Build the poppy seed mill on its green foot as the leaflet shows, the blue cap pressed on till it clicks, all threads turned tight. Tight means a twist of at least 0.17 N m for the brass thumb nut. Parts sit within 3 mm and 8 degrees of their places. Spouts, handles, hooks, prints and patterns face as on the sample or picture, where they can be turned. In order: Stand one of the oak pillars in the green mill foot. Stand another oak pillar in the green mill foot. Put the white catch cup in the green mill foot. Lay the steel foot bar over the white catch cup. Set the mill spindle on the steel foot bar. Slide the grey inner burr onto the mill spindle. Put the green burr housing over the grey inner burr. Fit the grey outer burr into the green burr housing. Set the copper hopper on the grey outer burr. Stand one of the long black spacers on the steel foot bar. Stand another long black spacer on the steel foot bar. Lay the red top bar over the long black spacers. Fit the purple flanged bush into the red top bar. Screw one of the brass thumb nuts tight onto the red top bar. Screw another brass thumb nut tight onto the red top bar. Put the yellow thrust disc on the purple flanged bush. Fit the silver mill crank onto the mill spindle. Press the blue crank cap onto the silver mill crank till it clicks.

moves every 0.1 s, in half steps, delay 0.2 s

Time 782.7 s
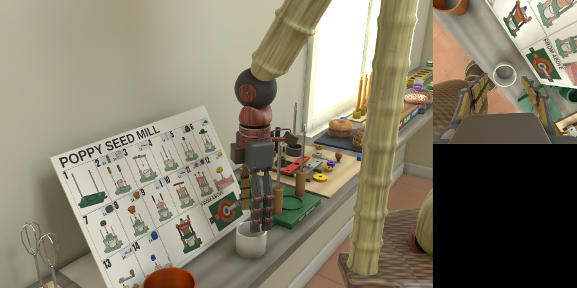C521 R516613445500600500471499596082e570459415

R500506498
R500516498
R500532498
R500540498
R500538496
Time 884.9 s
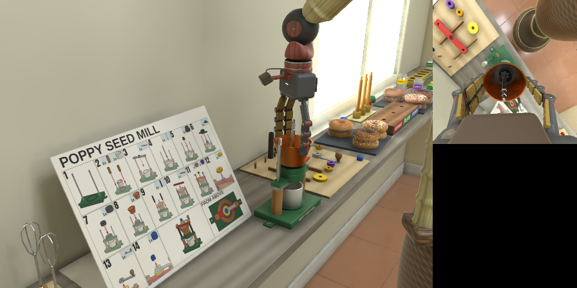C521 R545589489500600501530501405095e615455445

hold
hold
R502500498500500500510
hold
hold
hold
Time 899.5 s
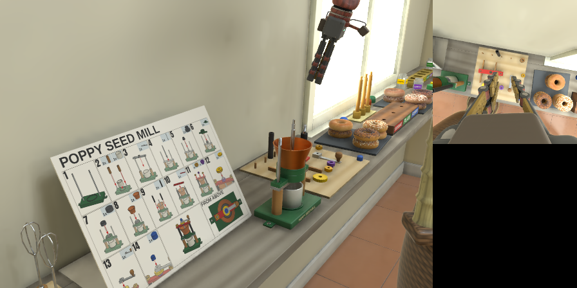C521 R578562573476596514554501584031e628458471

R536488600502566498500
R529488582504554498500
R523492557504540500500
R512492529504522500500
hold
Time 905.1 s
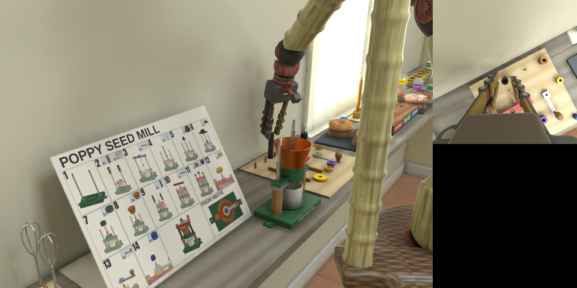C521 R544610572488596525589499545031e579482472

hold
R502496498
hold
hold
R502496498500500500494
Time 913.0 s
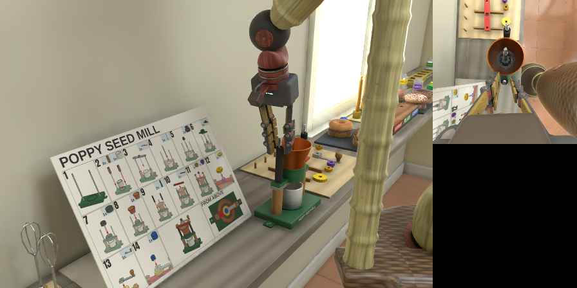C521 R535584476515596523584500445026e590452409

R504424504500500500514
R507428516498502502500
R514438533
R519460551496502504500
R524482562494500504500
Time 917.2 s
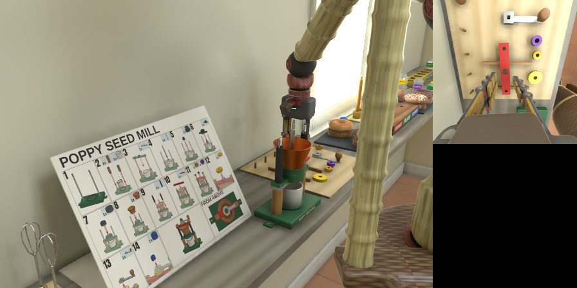C521 R559620546500600501581501442040e582482470

R502530498
R502520498500500500477
R502510498
R502506498
R502500498
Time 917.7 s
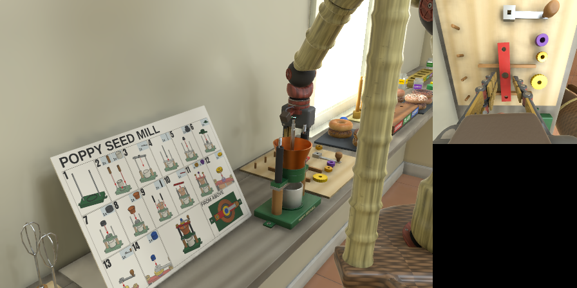C521 R559628547500600500581500442040e581486473

hold
hold
hold
hold
hold
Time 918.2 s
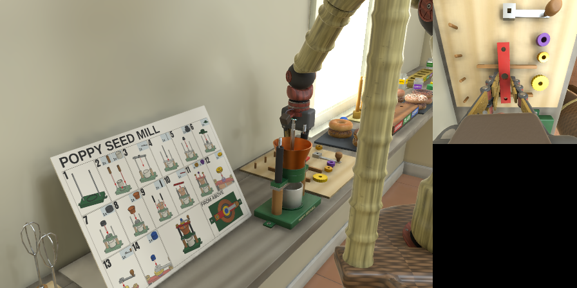C521 R559628547500600500581500442025e581486473

hold
hold
hold
R502494496
hold
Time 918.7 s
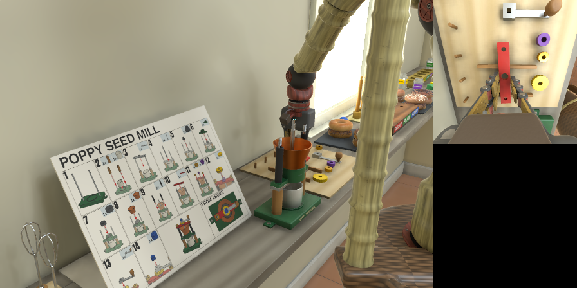C521 R559628547500600500581500442025e581486473

hold
hold
R502484498
R502468498
R502442498
R502422498
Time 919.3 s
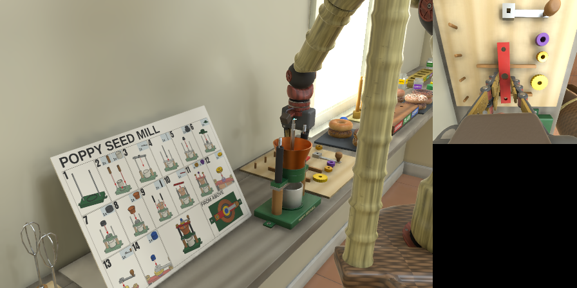C521 R559625547500600500581500442025e581484472

R500406498
R500402494
R497396482
R492390467
R487390447500502500500
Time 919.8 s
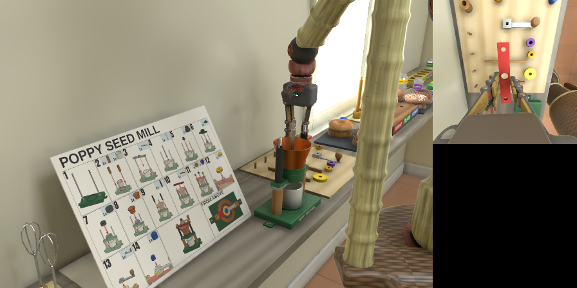C521 R559605545500600501581501442025e584473463

R484400431
R481418423
R481436423498502500500
R481448421
R481452423498502500500
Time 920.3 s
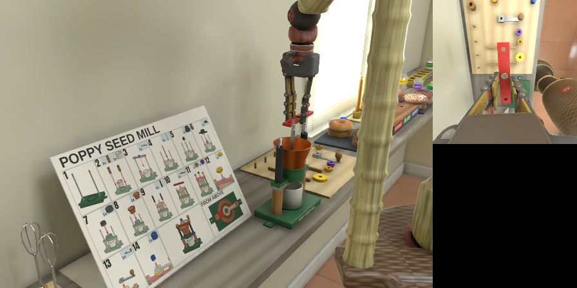C521 R554583529500600501581501441025e587460443

R481450421498502500500
R481450419
R481450419500504502500
R481450421
R481452421
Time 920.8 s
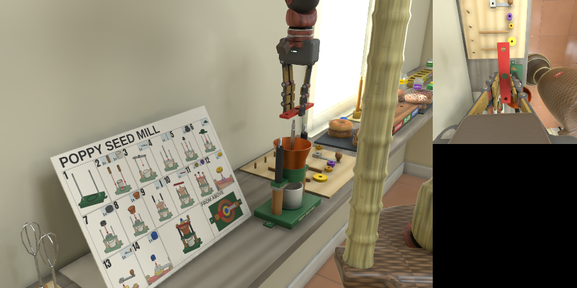C521 R549571510500600501579501439025e590453425

R481456423498502500500
R482474431
R486494441498502500500
R490516461
R495526480
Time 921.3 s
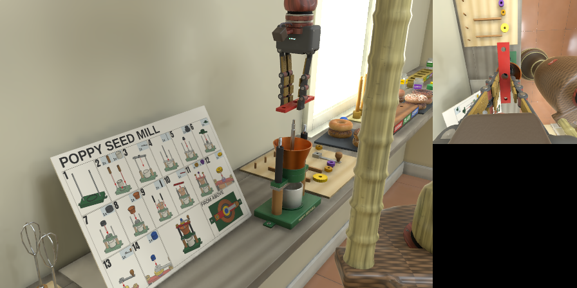C521 R544564492500600501578501438025e595449411

R500518492
hold
hold
R502494496
hold
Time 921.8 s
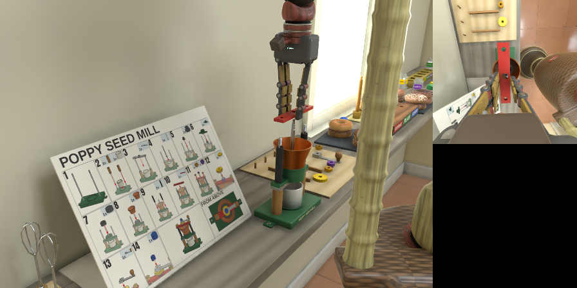C521 R544568489499600500578501438025e595450411

hold
hold
R502496500
hold
R502496498
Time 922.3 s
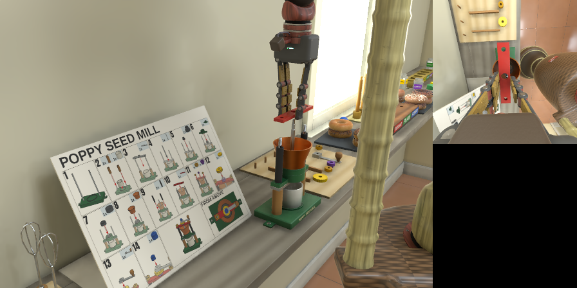C521 R543568490500600500578501438025e595450411

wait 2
R502496496
R502496494
R501496490
R501494486
R501498484
R501502486
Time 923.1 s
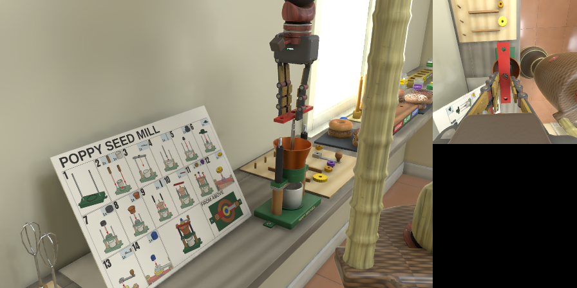C521 R543568489500600501578501438025e595450411

R500512492
R500520496
R502528496
R502528496
R502522496
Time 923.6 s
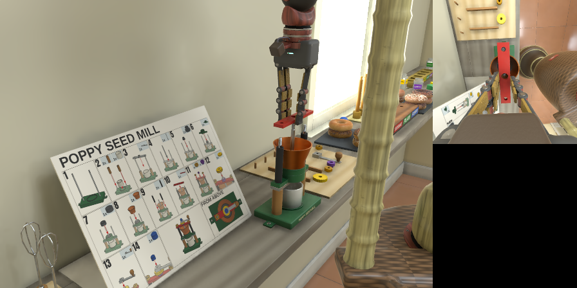C521 R543572487500600500578501438025e594450412

R502516498
R502512498
R502508498
R502502498
hold
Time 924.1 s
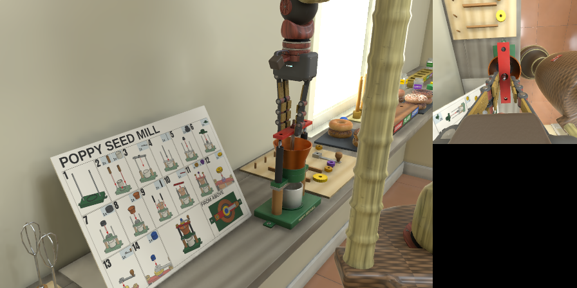C521 R543578487499600500578501438025e593451414

hold
hold
hold
R502500496
R502504496
R502512498
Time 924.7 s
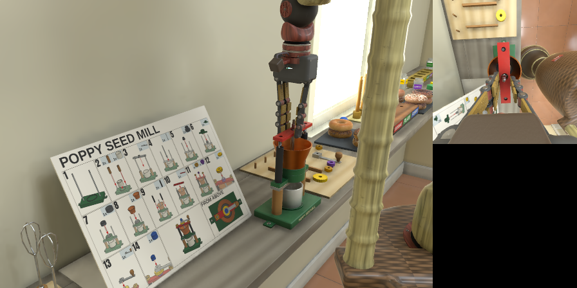C521 R543579487499600501578501438025e593451414

R502516498
R502518498
R502514498
hold
R502500496
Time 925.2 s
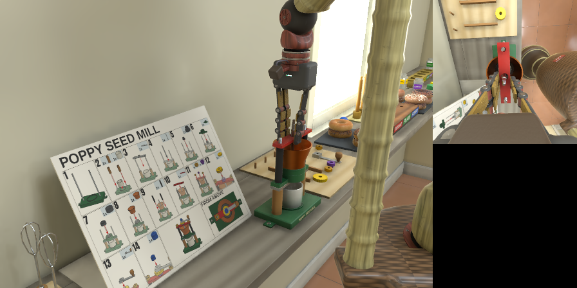C521 R543584487499600500578501438025e591452416

hold
hold
R502502498500500500510
R502502498500500500509
hold
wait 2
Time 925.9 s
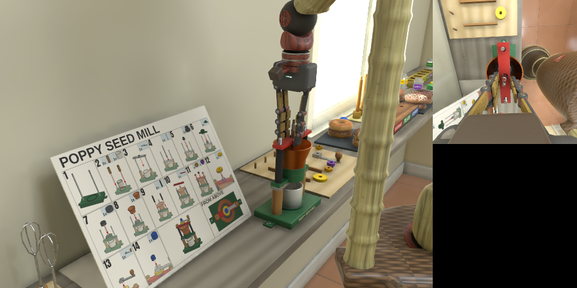C521 R543584487500600500578500438025e591453417

hold
hold
hold
R504488498
R502478498
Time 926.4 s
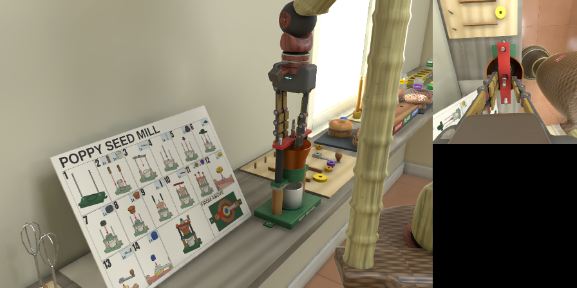C521 R543584487500600500578500438034e591453417

R502458498
R502436498
R509426509500500500506
R519432521
R532460538500502500500
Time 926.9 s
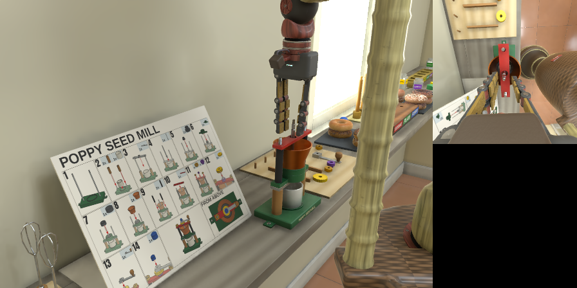C521 R544571488499600501578501438034e594450412

R541492555
R548520563500502500500
R550536567500502500500
R550540565
R550542565502502498500
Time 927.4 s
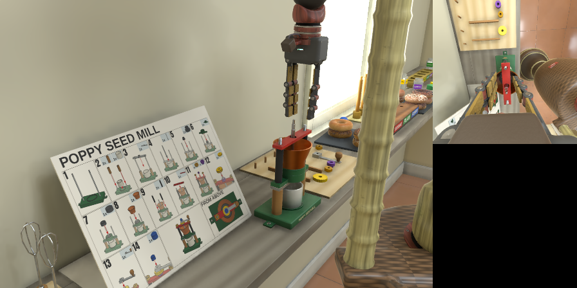C521 R554573503499600500577501436040e594451419

R550540565502504498500
R550542565
R550542565
R550544565502502500500
R550542567
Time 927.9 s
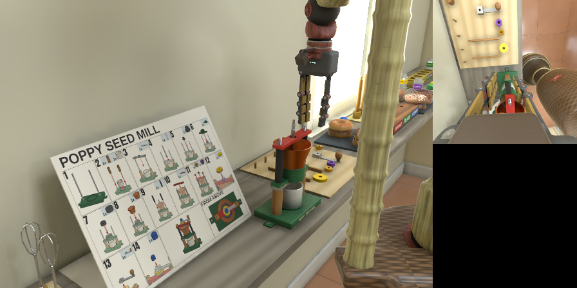C521 R567584520499600499576500435040e592457435

R550542565504504498500
R550540565
R550542565
R550544567502502500500
R548550567
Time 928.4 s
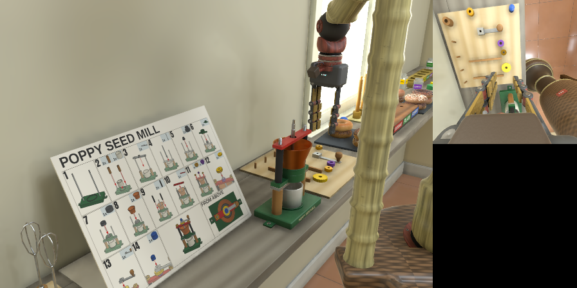C521 R578594536500600500574501433040e594464451

R546562563502504500500
R543582555
R534590540
R521582523
R509556511
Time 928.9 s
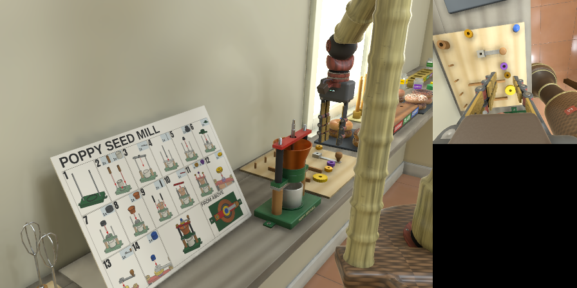C521 R589613551499600500573500432040e597477469

R502526500
hold
hold
hold
R502512500
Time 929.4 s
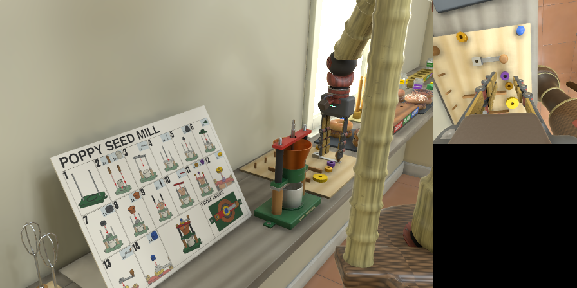C521 R589620553499600501573501432040e597481473

R502524500500500498500
R504534498
R502530500500500498476
R502520498
R502510496
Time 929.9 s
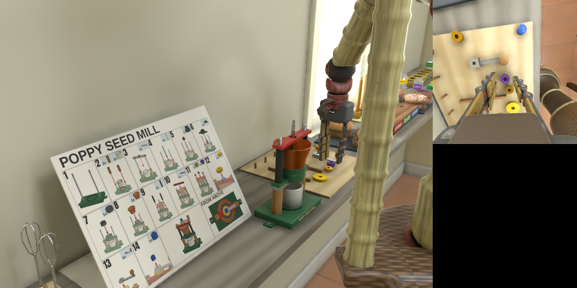C521 R590627553501600500573500432040e596485476

R502500496
hold
hold
hold
hold
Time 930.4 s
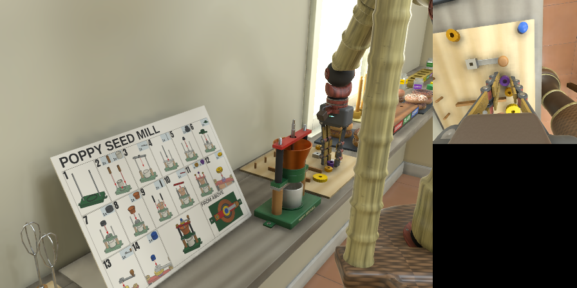C521 R590628553501600501573500432024e596486476

hold
R502482498500500500490
R500464496
R496432492
R489410481
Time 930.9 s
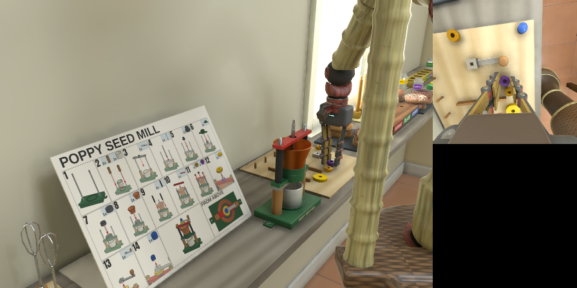C521 R590625553501600501573500432023e596484475

R476398464
R465404446
R456418433
R452428427
R450436425
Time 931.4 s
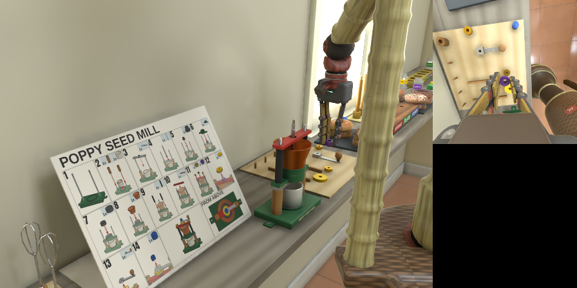C521 R583603543501600502573500432023e594470459

R450436425
R450434425
R450434425
R451434423
R451436423
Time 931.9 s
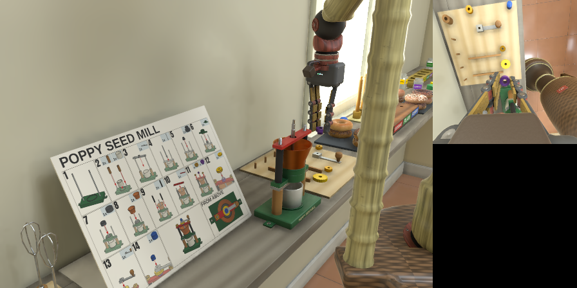C521 R570587525501600502573500432023e592459440

R450434425
R450434427
R450434425
R450436425
R450436427
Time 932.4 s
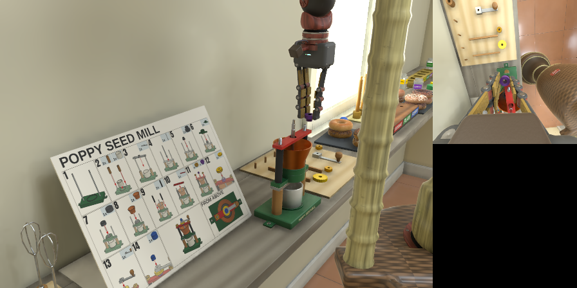C521 R557572506501600501573500432023e593452421

R452442429
R462458440
R473476454
R485490475
hold
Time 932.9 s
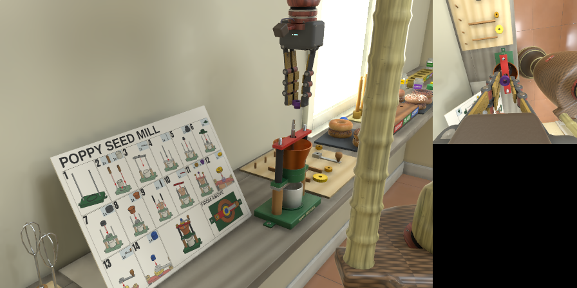C521 R546560490501600501573500432023e597449409

hold
hold
hold
hold
hold
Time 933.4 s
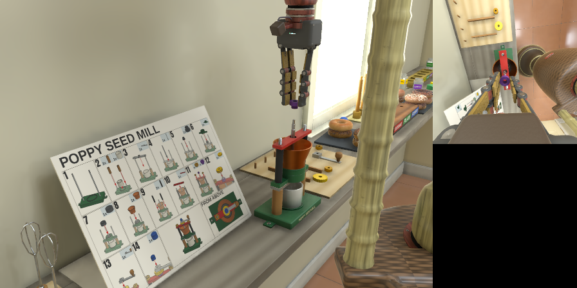C521 R545560490501600500573500432023e597449408

R502496496
hold
R502496496
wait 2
R502506498
R502516498
R502528498
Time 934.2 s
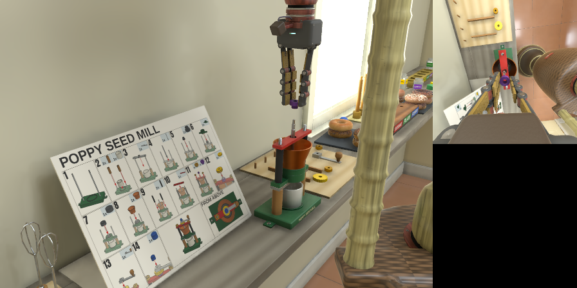C521 R545560489501600501573500432023e597449408

R502534498
R502536498
R502530498
R502524496
R502518496
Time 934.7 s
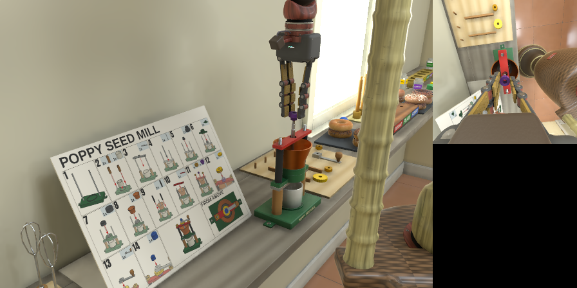C521 R545569489501600500573499432023e595450412

R502514496
R502512498
R502512498
R502510498
hold
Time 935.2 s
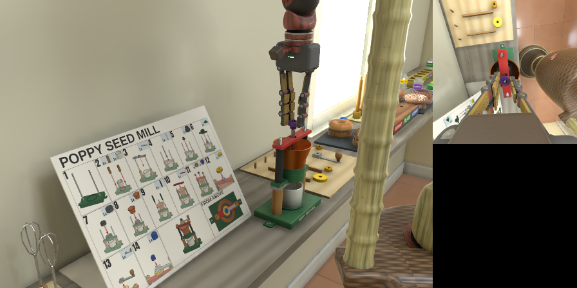C521 R545574489501600500573500432023e594451413

hold
hold
R502500496
R502504496
R502508496
R502512498
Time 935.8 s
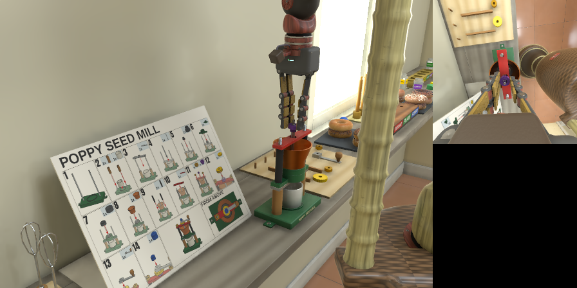C521 R545576489501600501573500432023e593451414

R502512496
R504512496
R502508496
R502506498
R502504498
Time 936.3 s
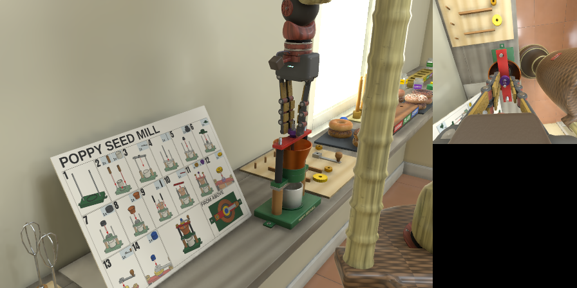C521 R545579489501600501573500432023e592452415

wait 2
R502498498
R504496498
R504492498
hold
R502494496
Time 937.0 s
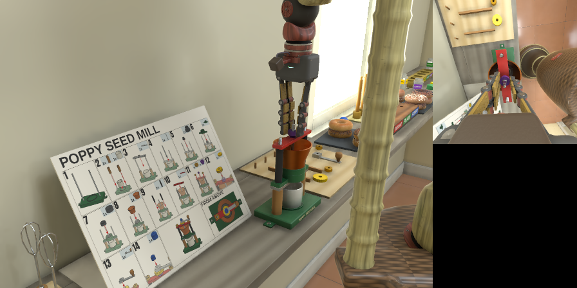C521 R545579489501600500573500432023e592452415

R502500496
R502504498
R502504498
hold
hold
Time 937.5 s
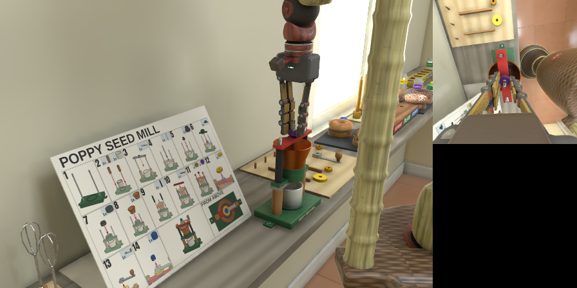C521 R545579489501600501573500432023e592452416

R502500498
R504496498
R504494498
R504492498
R502494498
R502498498
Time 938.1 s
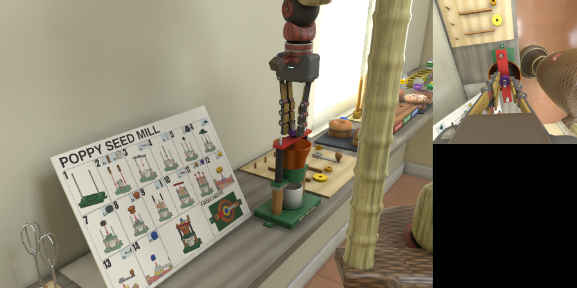C521 R545579489501600500573500432023e592452416

R502504498
R502504496
R504506496
hold
hold
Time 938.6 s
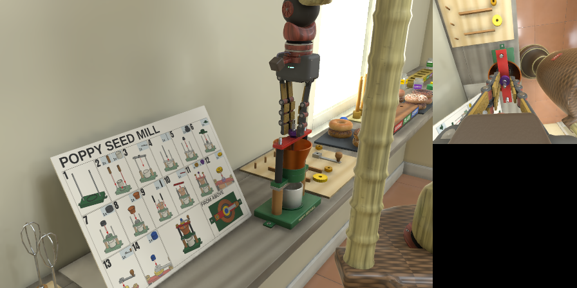C521 R545579489501600501573500432023e592452416

R502500498
R504496498
R504494498
R504492498
R504494498
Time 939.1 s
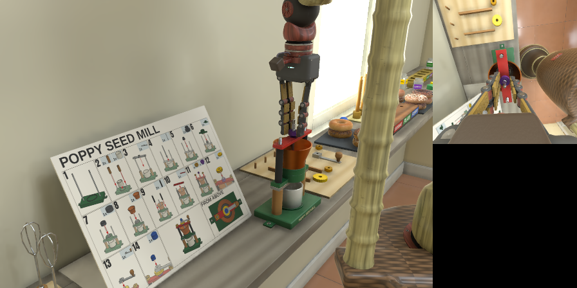C521 R545579490501600500573500432023e592452416

R504500498
R502504498
R502504498
R502506498
hold
hold
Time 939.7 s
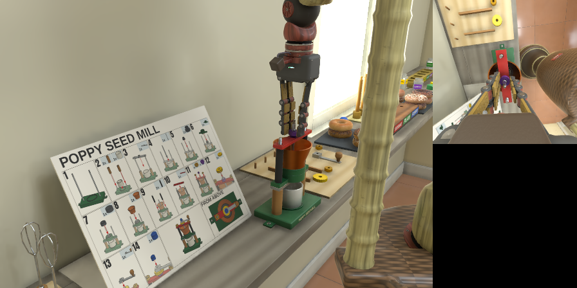C521 R545579490500600501573500432023e592452416

R504500496
R504496496
R504494496
R502492496
R502494496
R502498496
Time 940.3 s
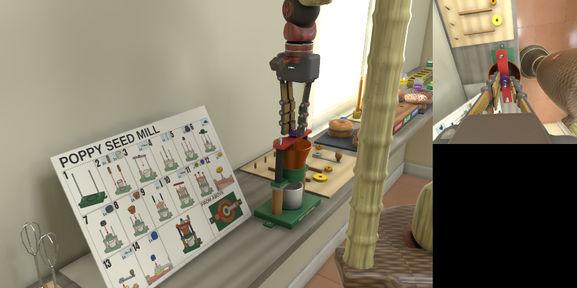C521 R545579489501600500573500432023e593452415

R502504498
R502504498
hold
hold
R504500498
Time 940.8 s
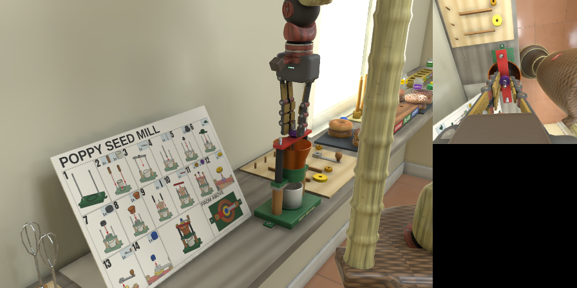C521 R545579490501600501573500432023e592452416

R504496498
R504494498
R504492498
R504494498
R504498498
R504504498
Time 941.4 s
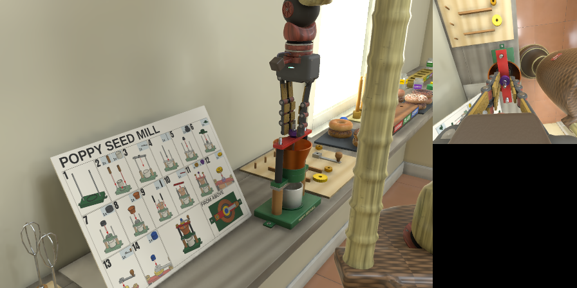C521 R545579490500600500573500432023e593452415

R504504498
R504506498
hold
hold
R504500498
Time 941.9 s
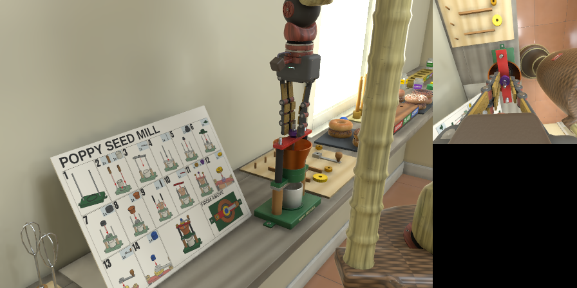C521 R546579489500600501573500432023e592452416

R502496498
R502494498
R502492498
R502494498
R502498498
